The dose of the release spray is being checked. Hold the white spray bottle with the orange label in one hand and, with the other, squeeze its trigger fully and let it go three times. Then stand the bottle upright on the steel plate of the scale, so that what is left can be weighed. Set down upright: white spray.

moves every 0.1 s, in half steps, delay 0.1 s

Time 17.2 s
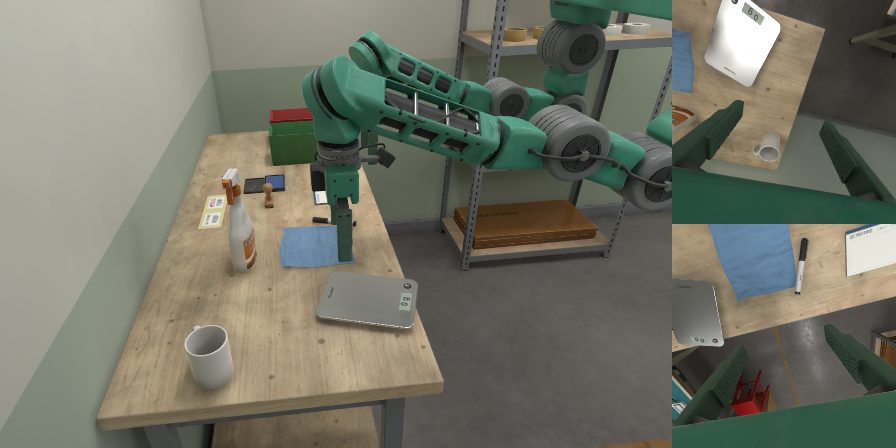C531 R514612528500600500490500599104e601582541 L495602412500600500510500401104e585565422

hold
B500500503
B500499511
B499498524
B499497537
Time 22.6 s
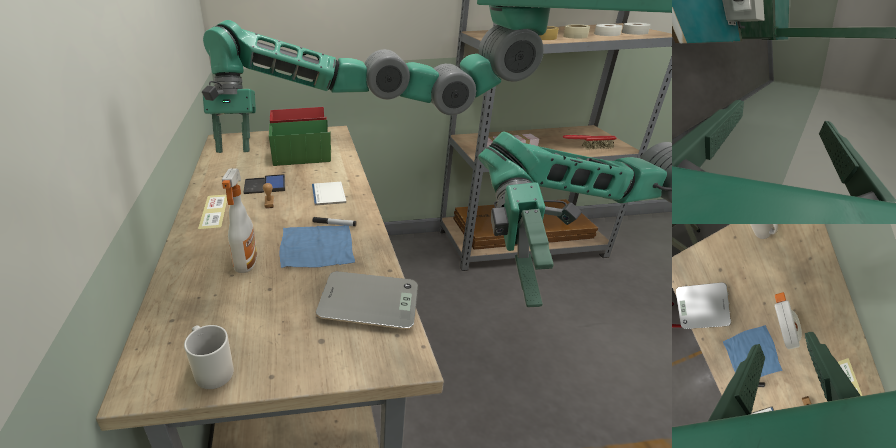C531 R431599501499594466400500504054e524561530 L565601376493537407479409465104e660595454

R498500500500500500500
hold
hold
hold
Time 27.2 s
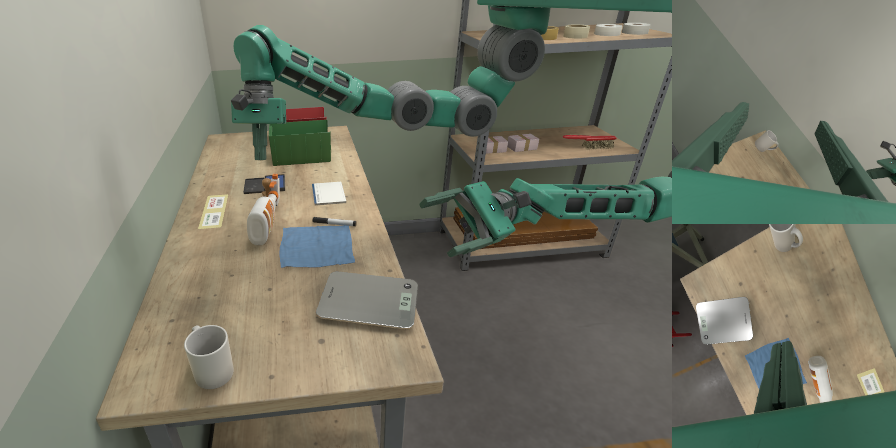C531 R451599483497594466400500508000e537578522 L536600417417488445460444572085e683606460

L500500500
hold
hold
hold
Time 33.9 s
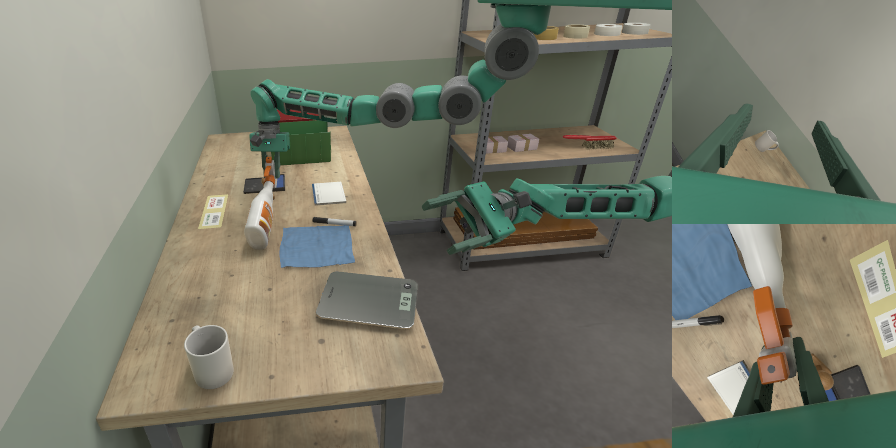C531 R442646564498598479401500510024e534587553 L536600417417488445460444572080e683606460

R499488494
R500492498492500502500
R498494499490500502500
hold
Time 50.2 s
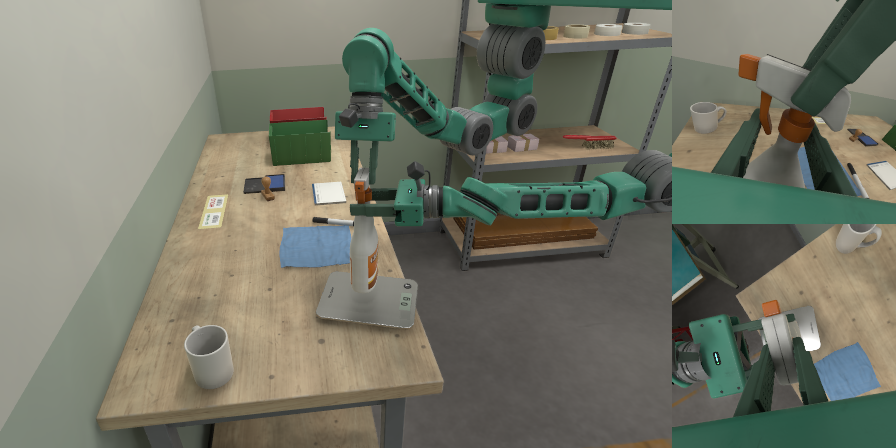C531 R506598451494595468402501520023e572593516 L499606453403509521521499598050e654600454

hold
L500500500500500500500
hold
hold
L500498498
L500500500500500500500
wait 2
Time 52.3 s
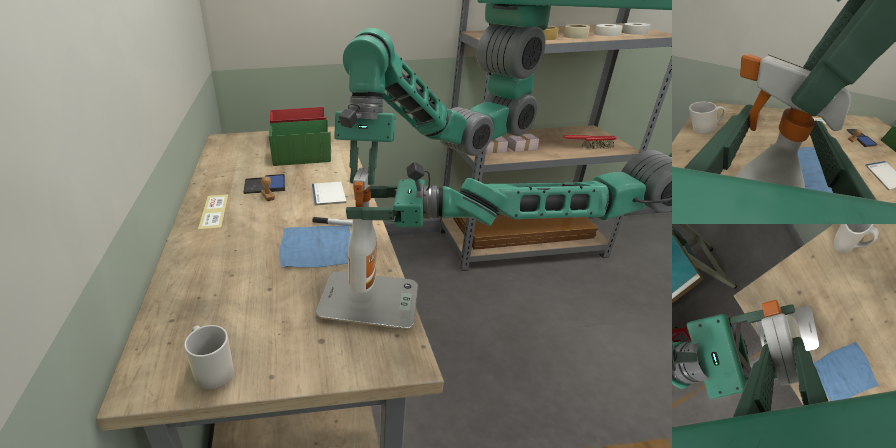C531 R506599451493595469402500521023e572593516 L499606453403509522522498598078e654600454

hold
L506498499498500500500
L519496495
L540496488496498501500
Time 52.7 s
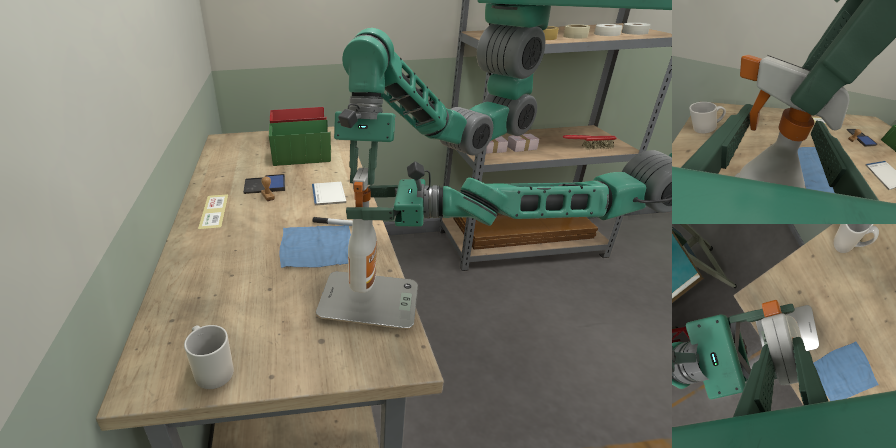C531 R505599451493595469402500521023e572593516 L499606453403509522522499598078e654600454

L564496484
R496498501 L580498482
R492504502 L590498479
R490518502 L587500478
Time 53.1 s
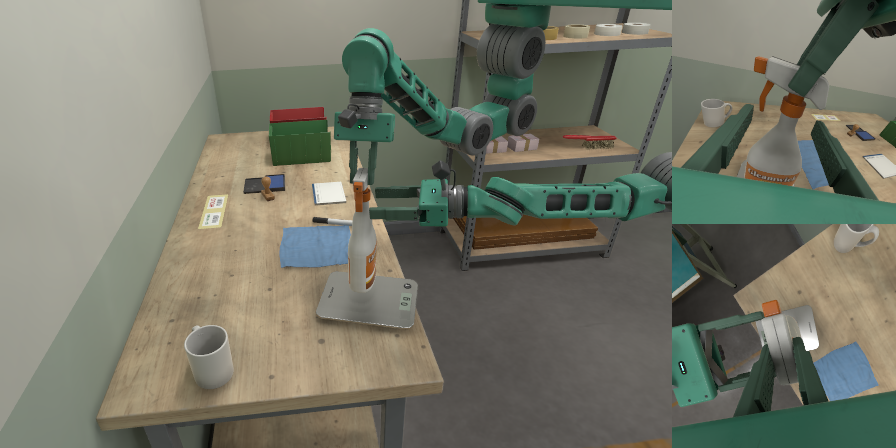C531 R505599451493595469402500521023e572593516 L512605450403509521521501598078e664602455

R495536503e508518508 L580500482
R499548502e516520513 L563502486
R500548502 L543502491
R498538500 L523500494
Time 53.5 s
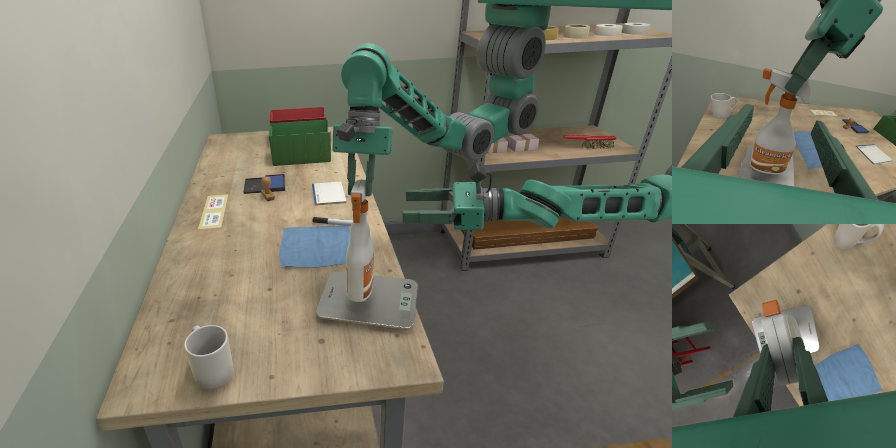C531 R504607452493595468402500521023e574597517 L527606447403509521521500598078e679603457

R498524500 L507498496
R498512500
R498506500
R498500500 L500500500
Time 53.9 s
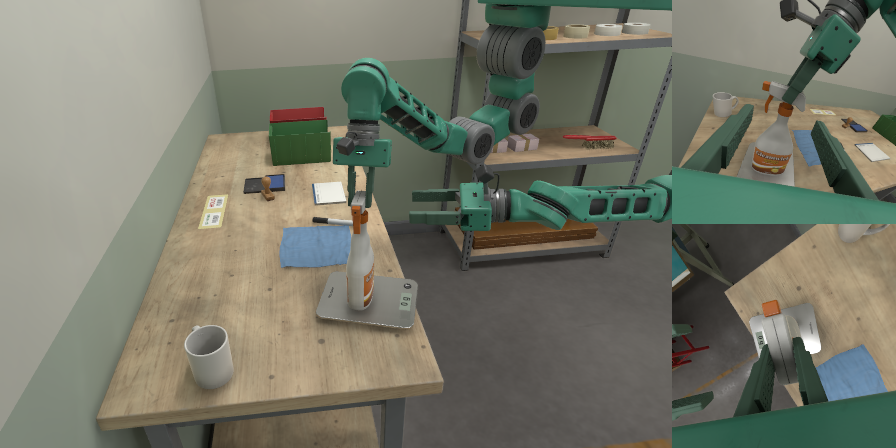C531 R504612452493595469402500521023e575600518 L529605446403509521521500598078e681604458

hold
hold
hold
hold
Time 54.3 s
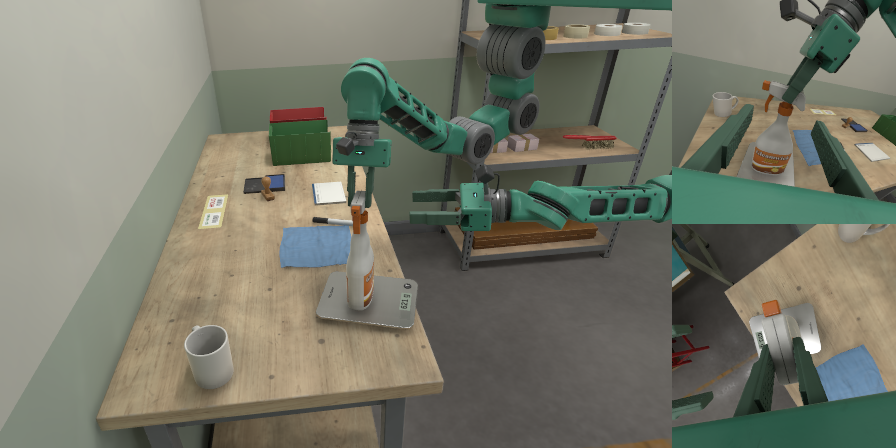C531 R504612452493595469402500521023e575600518 L529606446403509521521500598078e681604458

R500496500
hold
hold
hold
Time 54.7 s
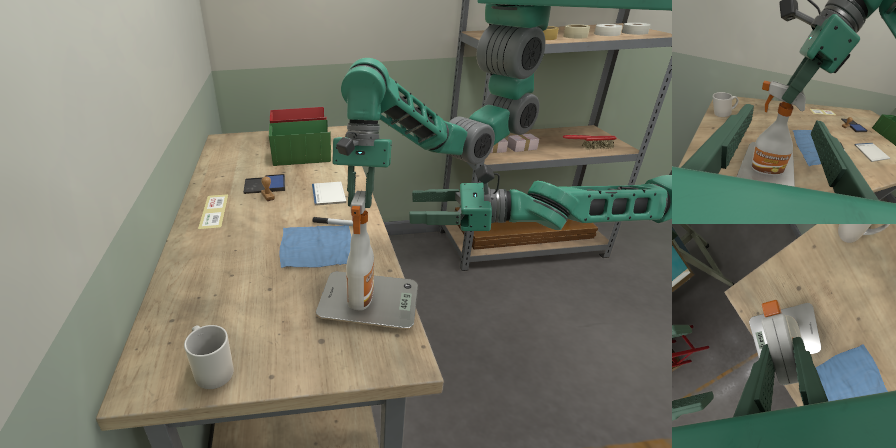C531 R504612452493595469402500521023e575600518 L529606446403509521521500598078e681604458

hold
hold
hold
hold
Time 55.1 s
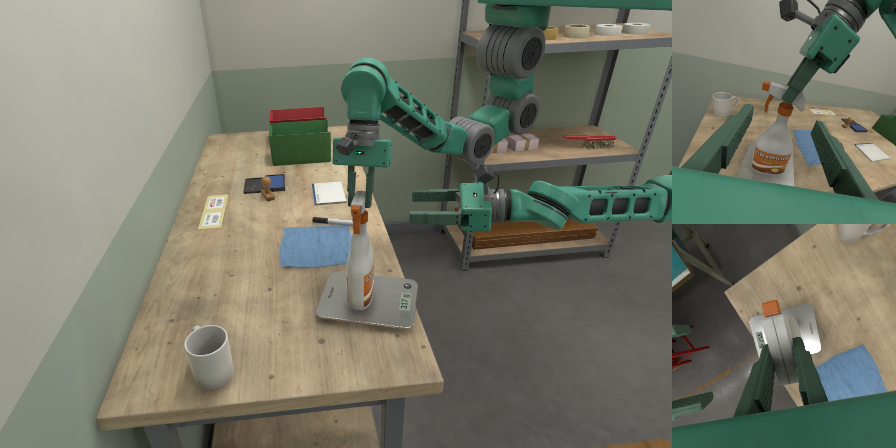C531 R504612452493595469402500521023e575600518 L529605446403509521521500598078e681604458

hold
hold
hold
hold
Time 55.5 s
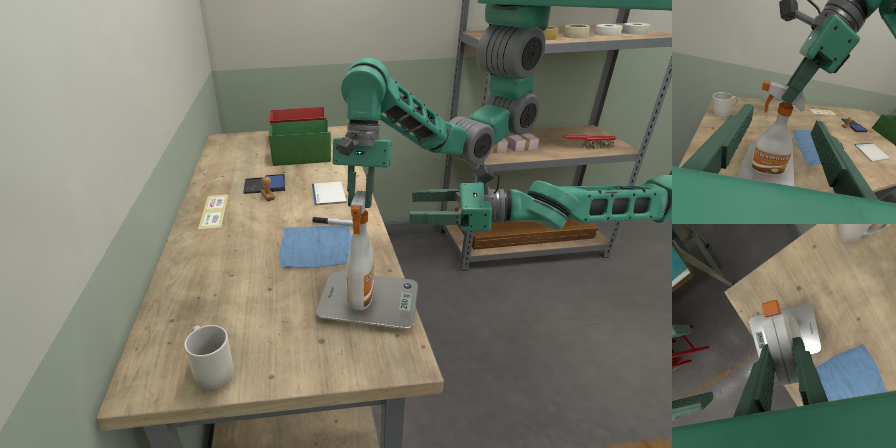C531 R504612451493595469402500521023e575600518 L529606446403509521521500598078e681604458

R500500500500500500535
hold
hold
hold
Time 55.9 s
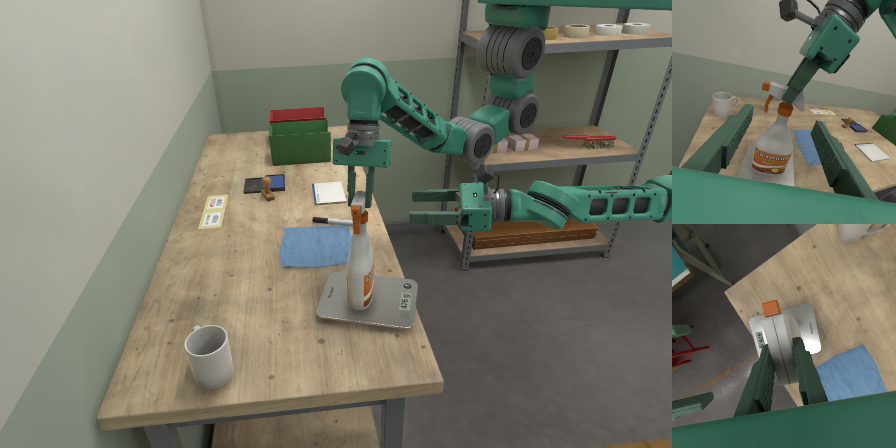C531 R504612451493595469402500521023e575600518 L529605446403509521521500598078e681604458

hold
hold
hold
hold
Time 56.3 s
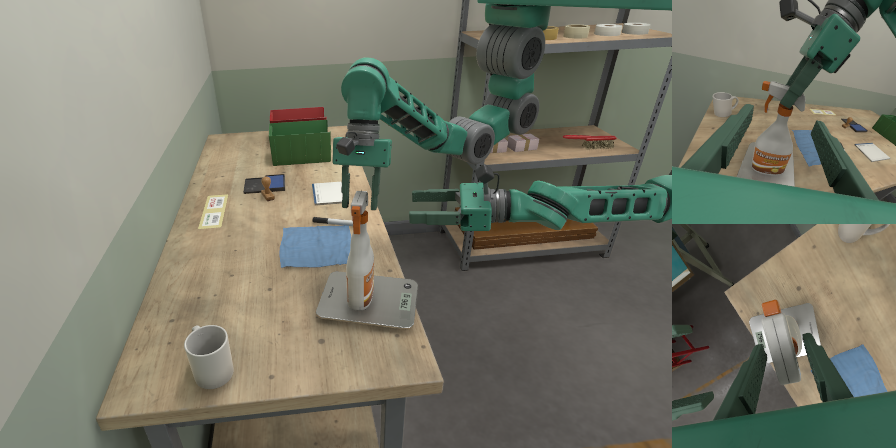C531 R504612451493595469402500521052e575600518 L529606446403509521521500598078e681604458

hold
hold
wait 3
R499494504
R501488510498500500500
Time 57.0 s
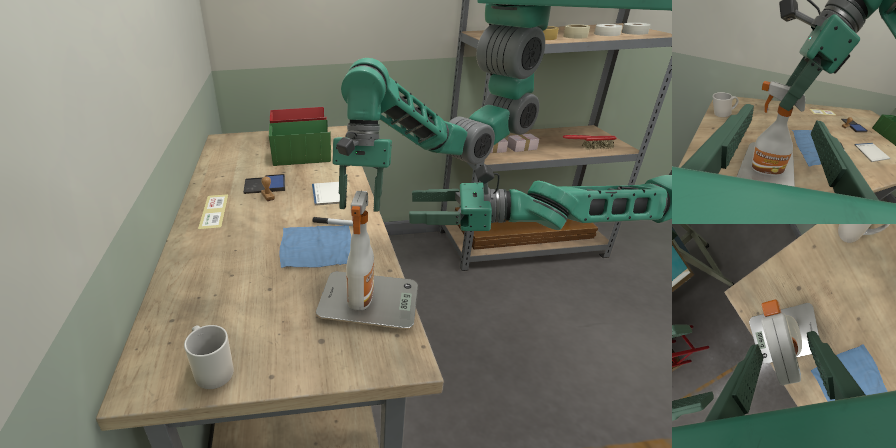C531 R504612452493595469402500521059e575600518 L529605446403509521521500598078e681604458

R501472522496500501500
R505458536494500501500
R501450562494500501500
R496450583492502502500
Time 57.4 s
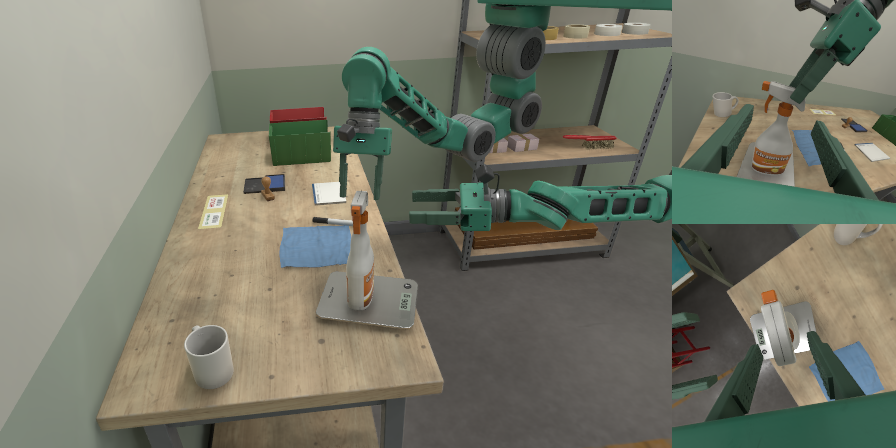C531 R505606457493594466402500521059e576599520 L529605446403509521521500598078e681604458

R485466603494512500500e515494535
R475480612496522501500e515502533
R465498614500530500500e514506530
R459506616502532500500e509508527
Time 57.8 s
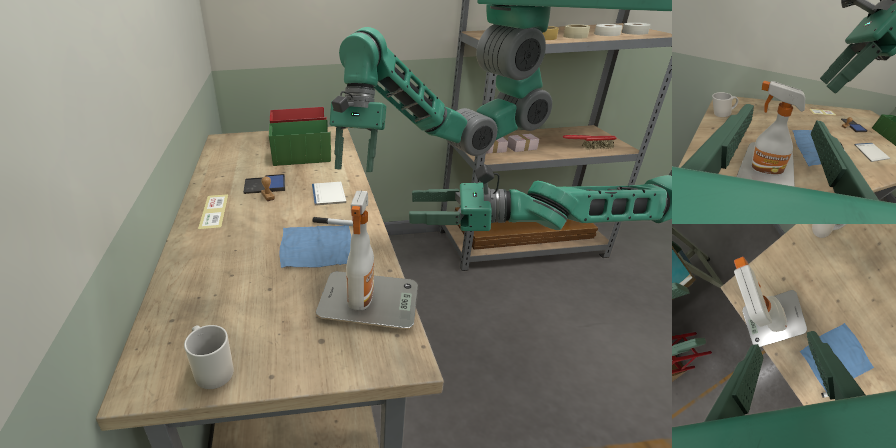C531 R501600476488592464405500530059e579597526 L529605446403509521521500598078e681604458

R455514617501534498500
R452518613500534500500
R452522611500534500500e499508521
R450524612502534500500
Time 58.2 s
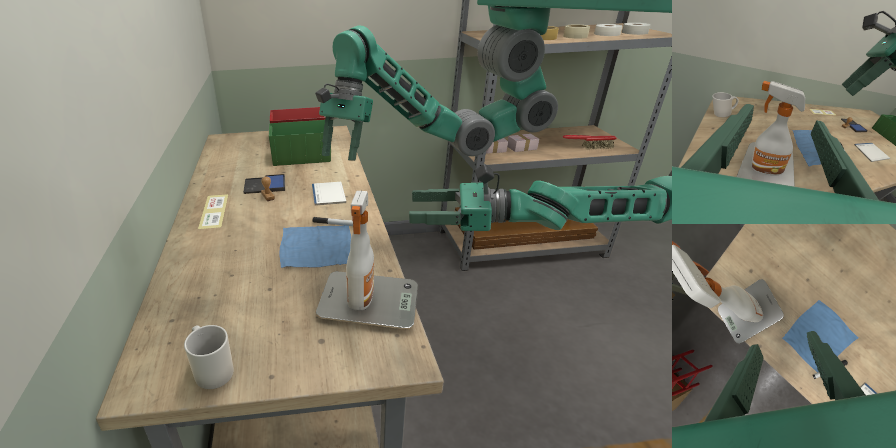C531 R493602498481592467413500550059e579600531 L529605446403509521521500598078e681604458

R449526610502534500500
R447528610502534501500
R447530608500534502500
R445530609500534500500
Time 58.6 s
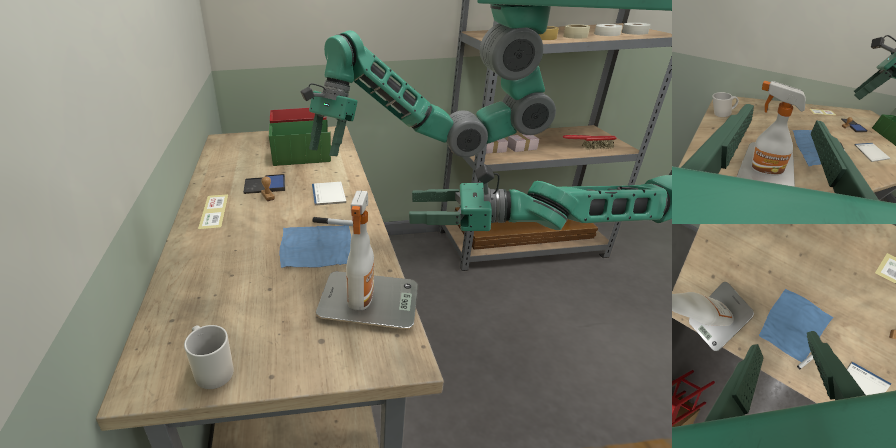C531 R483607519475593472427500568059e577602535 L529606446403509521521500598078e681604458

R444532607500534500500
R444532607502534501500
R444536605502534501500
R444538605500534500500
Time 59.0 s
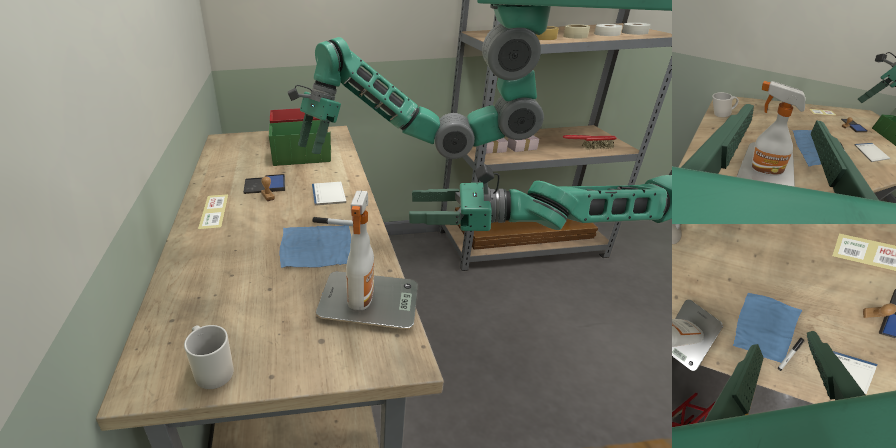C531 R472614540469593479444500583059e572605539 L529605446403509521521500598078e681604458

R442540603500532500500
R442542603500534502500
R442544599502534501500
R442546599502534501500
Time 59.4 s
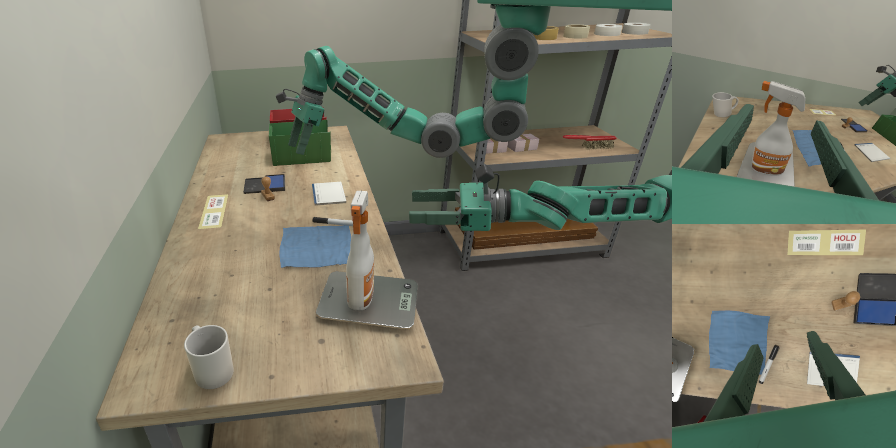C531 R461621559465593486463501593059e565606545 L529605446403509521521500598078e681604458

R440548596500532500500
R440552596500534502500
R438560590500534502500
R439566584502534501500
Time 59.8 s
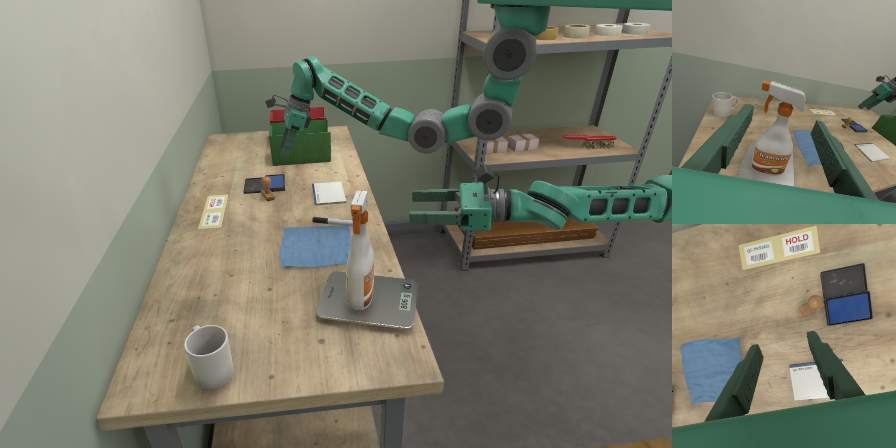C531 R450631578463593494485500599059e557605550 L529605446403509521521500598078e681604458

R443568568500526500500
R451566550500516502500
R466554527
R478542512502502501500
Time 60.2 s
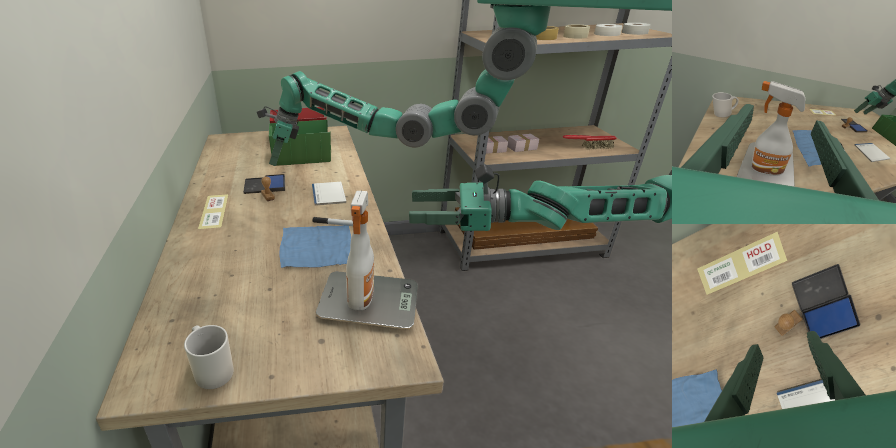C531 R439643591463593499500501600059e550602555 L529605446403509521521500598078e681604458

R490520502
R495510497
hold
hold
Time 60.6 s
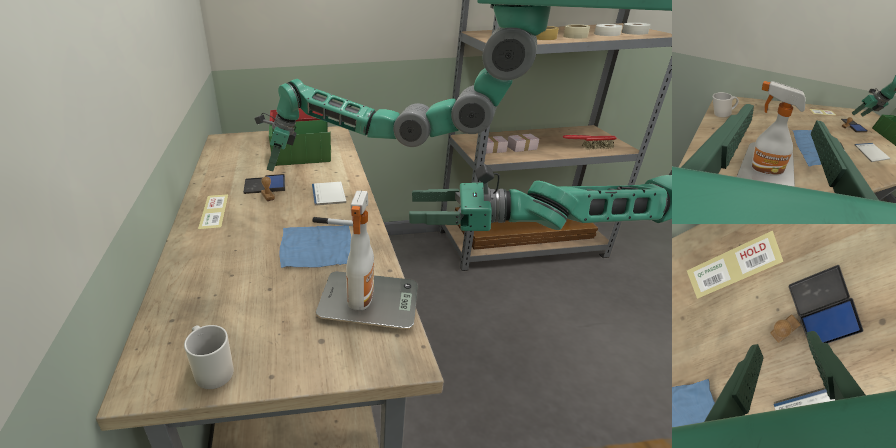C531 R437647591462593500500500600059e548602556 L529605446403509521521500598078e681604458

hold
R494512500
R487528499
R479550497
R472562497
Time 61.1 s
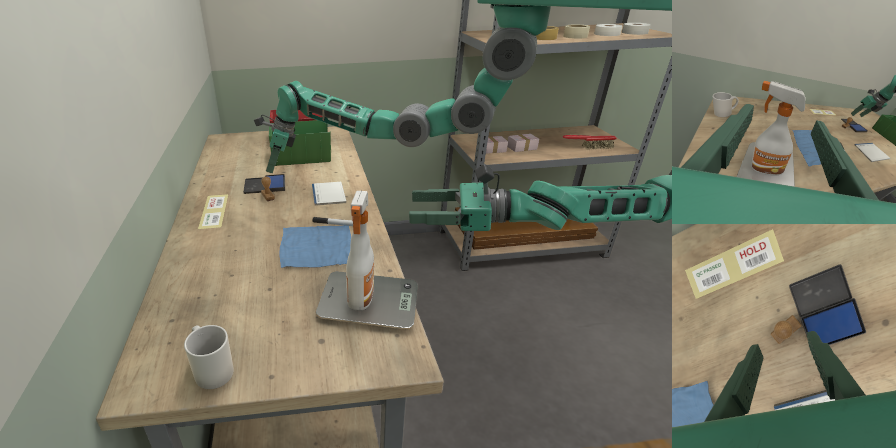C531 R436650591463593500500500600059e547602556 L529605446403509521521500598078e681604458

R472564497
R477554500500500500467
R484538500
R490524501
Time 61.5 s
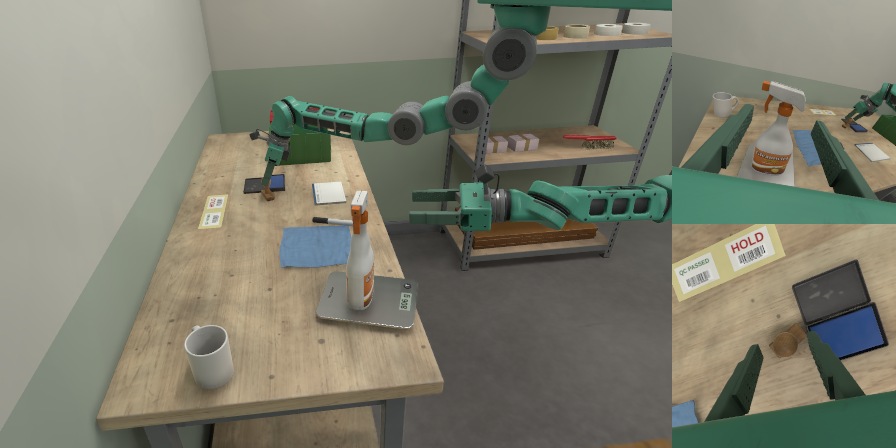C531 R432661591463593500500500600059e543601557 L529605446403509521521500598078e681604458

R496512499
R498504500
hold
hold
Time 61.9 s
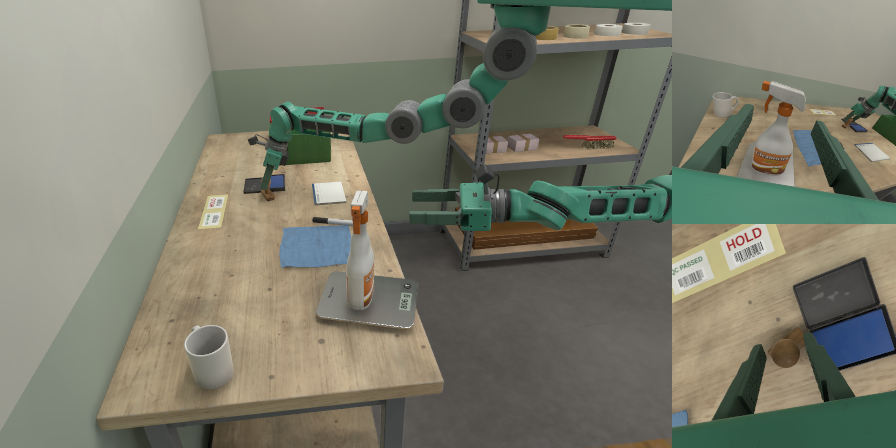C531 R430664591463593500500500600045e542600557 L529605446403509521521500598078e681604458

hold
hold
R501494496500502500500
R502488491500504500500
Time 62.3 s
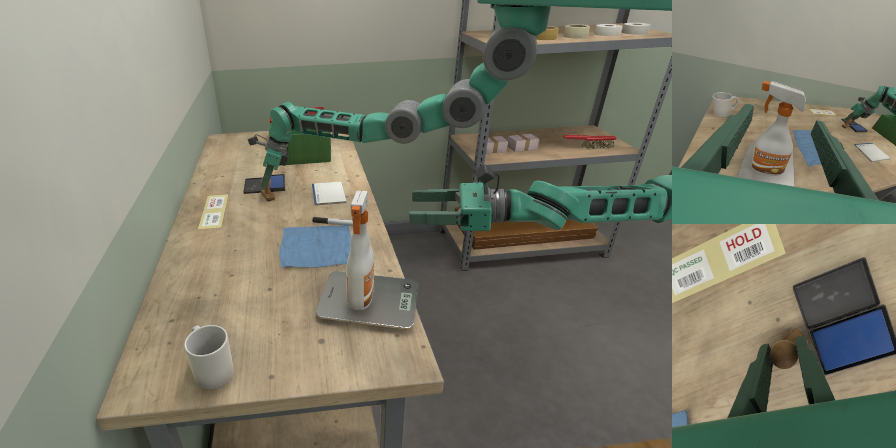C531 R430664591463593500500500600030e542600557 L529605446403509521521500598078e681604458

R504484483500512500500
R504486476500520500500
R507492471500524500500
R507496469500526500500
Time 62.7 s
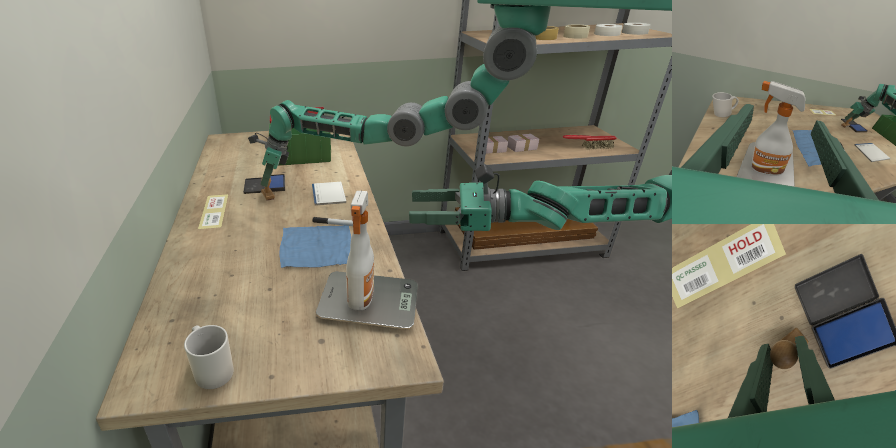C531 R431662588463593503507500600030e544602555 L529605446403509521521500598078e681604458

R507500471500526500500
R507504469500526500500
R506508476500524500500
R505508480500518500500 L500500500
